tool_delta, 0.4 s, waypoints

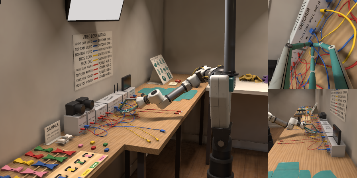R -88 677 2292, -84 43 33, 40 90 -16, 7, tips 0 -13 200, 4 6 201, -8 6 200. Base. Camera 717, 0 22 98, 100 0 0

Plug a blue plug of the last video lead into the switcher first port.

R500502503501499500493t500502499i499493497m505493497 B500500500
